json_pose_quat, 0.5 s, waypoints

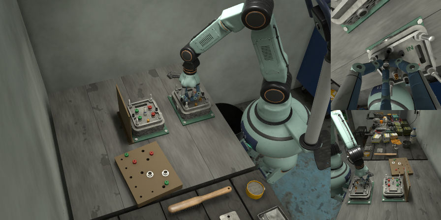R 275 -202 104, 3 9 -100, -86 -50 -7, 16, tips 0 -15 147, 14 8 147, -14 8 147. Base. Camera 791 885 1287, -24 -64 -73, -94 34 1
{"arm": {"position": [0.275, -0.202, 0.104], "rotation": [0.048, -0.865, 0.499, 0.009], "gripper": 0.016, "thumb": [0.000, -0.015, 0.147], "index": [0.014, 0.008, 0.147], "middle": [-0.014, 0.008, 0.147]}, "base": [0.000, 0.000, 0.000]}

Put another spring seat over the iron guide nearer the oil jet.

{"arm": {"position": [0.275, -0.200, 0.100], "rotation": [0.047, -0.865, 0.499, 0.008], "gripper": 0.001, "thumb": [0.000, -0.009, 0.144], "index": [0.007, 0.004, 0.143], "middle": [-0.007, 0.004, 0.143]}}
